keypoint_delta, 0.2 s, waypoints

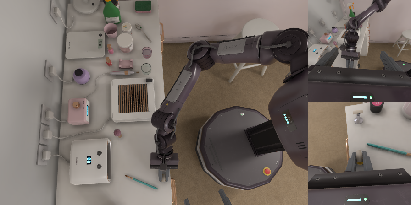R 37 1033 -23, -1 71 -70, -100 0 1, 15. L 156 780 -78, -28 37 88, 95 21 22, 110. Camera 1060, 0 96 29, 100 0 0

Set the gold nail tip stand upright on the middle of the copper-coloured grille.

R503479500486500498497500502 L500500500500500500500500500
